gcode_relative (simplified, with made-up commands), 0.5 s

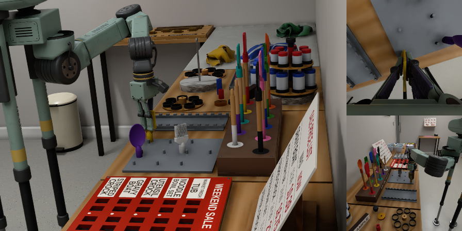R 514 -65 67, 0 0 -100, -47 -88 0, 4. Base. Camera 816 -1772 655, -12 94 -31, 99 10 -8

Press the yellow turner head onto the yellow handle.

G91 G1 X3.3 Y1.5 Z24.5 A0.0 B0.1 C-1.8 S0.0
